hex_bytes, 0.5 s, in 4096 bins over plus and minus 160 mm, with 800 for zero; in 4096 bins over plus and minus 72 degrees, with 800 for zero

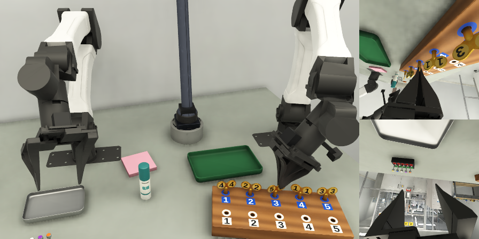R -238 439 480, 24 65 -72, 84 24 49, 75. L 231 491 531, -57 81 -15, 27 1 -96, 1. Camera 557, 0 52 85, 100 0 0

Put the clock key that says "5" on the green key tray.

80080080080080080000076B7F572F8048037FDFFF
